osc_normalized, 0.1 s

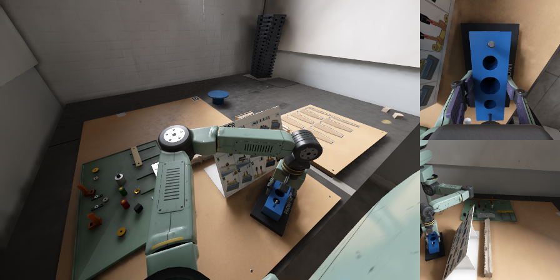R 354 -432 67, -1 0 -100, -93 -37 1, 57. Base. Camera 230 -44 576, 67 -41 -62, -52 -86 0

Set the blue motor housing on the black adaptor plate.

[-0.001, -0.001, -0.007, 0.000, 0.000, 0.000, -0.19, 0.000, 0.000, 0.000]
